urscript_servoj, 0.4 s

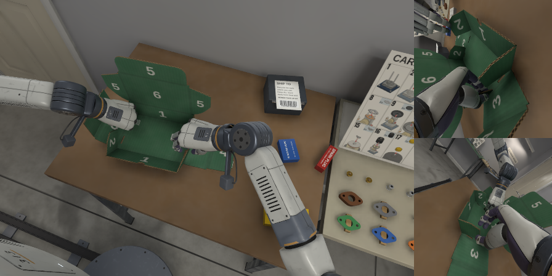R joints 44 53 -46 109 104 -64 -60, 475 -133 885, 15 27 -95, -11 96 26, 23, tips 15 29 125, 24 66 125, 6 67 125, -10 40 66, -21 39 60. L joints 78 44 -95 114 54 -52 -15, 524 97 826, 46 25 -85, -11 97 22, 0, tips 14 -38 124, 20 -51 125, 5 -50 124, -10 -43 56, -22 -42 51. Torso joints 632. Camera 189 -283 1513, 47 16 -87, 34 -94 1
servoj([0.7680, 0.9200, -0.7999, 1.8997, 1.8129, -1.1122, -1.0536]) # right
rq_move(194) # right
set_thumb([0.015, 0.029, 0.125]) # right
set_index([0.024, 0.066, 0.125]) # right
set_middle([0.006, 0.067, 0.125]) # right
set_ring([-0.010, 0.040, 0.066]) # right
set_little([-0.021, 0.039, 0.060]) # right
servoj([1.3542, 0.7592, -1.6610, 1.9968, 0.9428, -0.9113, -0.2554]) # left
rq_move(255) # left
set_thumb([0.014, -0.038, 0.124]) # left
set_index([0.020, -0.051, 0.125]) # left
set_middle([0.005, -0.050, 0.124]) # left
set_ring([-0.010, -0.043, 0.056]) # left
set_little([-0.022, -0.042, 0.051]) # left
set_torso([0.632])

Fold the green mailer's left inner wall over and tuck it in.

servoj([0.7437, 0.8816, -0.8228, 1.8591, 1.7780, -1.0894, -1.0848]) # right
rq_move(239) # right
set_thumb([0.015, 0.038, 0.125]) # right
set_index([0.024, 0.057, 0.126]) # right
set_middle([0.006, 0.058, 0.125]) # right
set_ring([-0.010, 0.040, 0.067]) # right
servoj([1.3478, 0.7545, -1.6685, 1.9807, 0.9497, -0.9079, -0.2632]) # left
set_thumb([0.015, -0.066, 0.111]) # left
set_index([0.020, -0.038, 0.119]) # left
set_middle([0.005, -0.045, 0.122]) # left
set_ring([-0.011, -0.043, 0.056]) # left
set_little([-0.021, -0.041, 0.052]) # left
